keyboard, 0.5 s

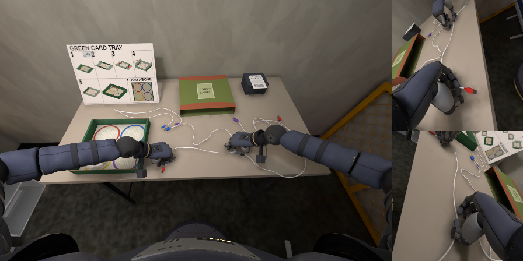R 178 664 354, -1 100 1, -89 -1 45, 4, tips 18 34 106, 18 61 108, 6 44 75, -10 40 66, -21 39 59. L -131 665 301, 1 100 0, -90 0 -43, 0, tips 18 -36 106, 20 -49 107, 7 -44 65, -10 -42 57, -21 -41 52. Base. Head 0 54. Camera 1461, 0 81 58, 100 0 0

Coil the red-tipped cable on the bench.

R> d2 x1 index 0 -1 0 L> a8 w8 q26
